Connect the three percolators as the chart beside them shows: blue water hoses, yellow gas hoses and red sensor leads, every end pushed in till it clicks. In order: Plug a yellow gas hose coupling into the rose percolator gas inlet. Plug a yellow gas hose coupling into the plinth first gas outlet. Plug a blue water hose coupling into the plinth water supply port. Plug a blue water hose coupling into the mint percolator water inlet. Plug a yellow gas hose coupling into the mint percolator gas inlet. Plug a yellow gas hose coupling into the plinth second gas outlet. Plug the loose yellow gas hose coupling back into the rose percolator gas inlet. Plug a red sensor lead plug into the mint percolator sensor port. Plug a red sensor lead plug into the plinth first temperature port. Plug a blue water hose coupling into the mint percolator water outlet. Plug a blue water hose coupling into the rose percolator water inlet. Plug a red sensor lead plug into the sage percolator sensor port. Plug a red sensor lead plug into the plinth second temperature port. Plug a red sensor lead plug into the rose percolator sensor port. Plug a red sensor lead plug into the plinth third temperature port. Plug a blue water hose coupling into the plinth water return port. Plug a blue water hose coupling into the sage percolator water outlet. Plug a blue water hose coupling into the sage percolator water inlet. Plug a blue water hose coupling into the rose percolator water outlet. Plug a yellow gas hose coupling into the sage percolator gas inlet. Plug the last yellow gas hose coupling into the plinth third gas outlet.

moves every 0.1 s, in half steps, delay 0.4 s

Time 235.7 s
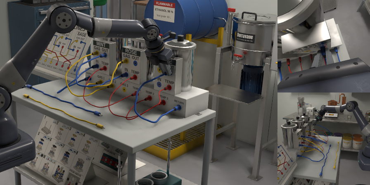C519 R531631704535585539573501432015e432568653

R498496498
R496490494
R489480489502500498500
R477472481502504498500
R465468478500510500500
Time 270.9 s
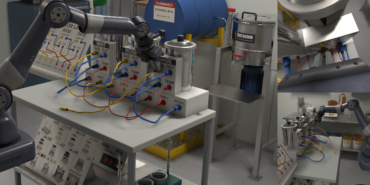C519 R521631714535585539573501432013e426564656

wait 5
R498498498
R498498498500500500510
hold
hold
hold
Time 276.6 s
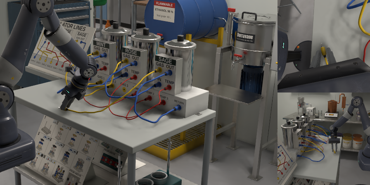C519 R423673706453585526547499588023e410556660

R498500498500500500477
hold
hold
hold
R500498500
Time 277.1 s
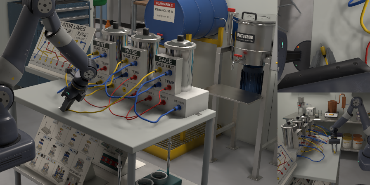C519 R423674706453585525547500589018e411557661

R502492500
R504482498
R508470498502506500500
R512460501502512498500
R517454509504522498500
R521452515506528498500
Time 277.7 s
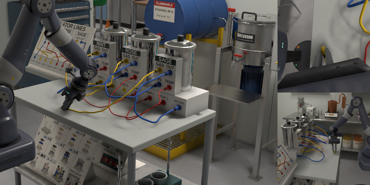C519 R423672706453585525547500589013e410556660

R525454517506534496500
R525456517506536494500
R525456517506536494500
R525454519506536496500
R525456521506536494500
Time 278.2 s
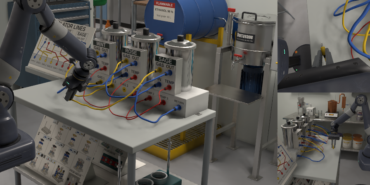C519 R428661709462585538565495576013e403551653

R525458521504534494500
R527460520504534494500
R532464524504536494500
R534468526504536492500
R536470528504536492500
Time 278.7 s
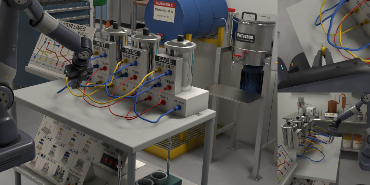C519 R434650714480584550584489553013e395547647

R538474528504536492500
R538478530502536492500
R538480530502536492500
R540482530500536492500
R540482532500536492500
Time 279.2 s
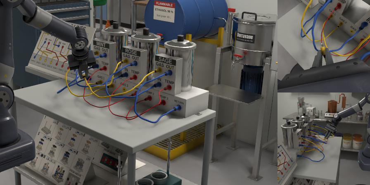C519 R445640722506583556597481518013e387545644

R540480532500536492500
R540480532500536492500
R538482532500536494500
R538482532500538494500
R538482532498536492500
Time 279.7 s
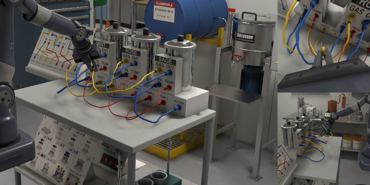C519 R455636730530582549595474485013e388546648

R538482532498536492500
R538486532498536494500
R536492530498534494500
R530504528496530494500
R521528521498522496500
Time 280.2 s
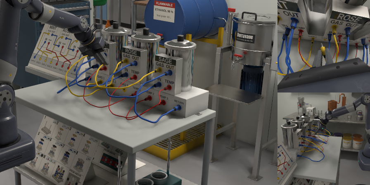C519 R466631740549580533583468454013e392549658

R515552511498514496500
R506568502500506498500
R500582500
R502586498
R504584496
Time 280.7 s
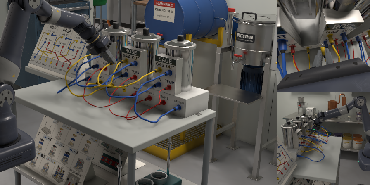C519 R473636746559579518568463437013e398556671

R509576489
R515564485
R517546485
R513526487
R506510492
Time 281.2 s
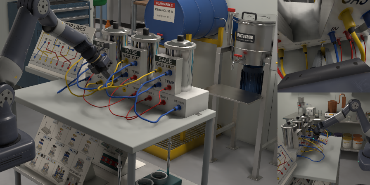C519 R475659746559578517568463437013e404562679

hold
hold
hold
hold
R506498502494504504500
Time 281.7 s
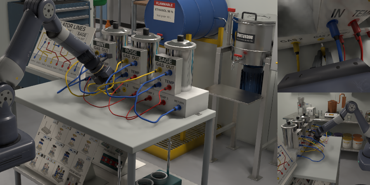C519 R478666744559579517568463437013e407565681

R512500507489508509500
R517500511489510509500
R515500513492508508500
R513498513
R513498511498500502500
R519498517
R525498523
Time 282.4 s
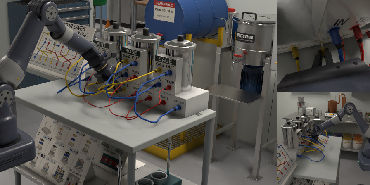C519 R481666746555583508566462435013e410569685

R530498528
R534498534
R534498532
hold
R515498509
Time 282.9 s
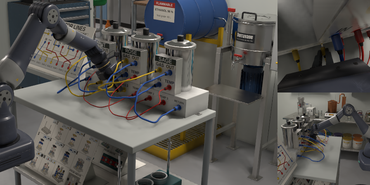C519 R481666747551586503567462436014e411572687

R510498505
R508498502
R506498498
hold
hold
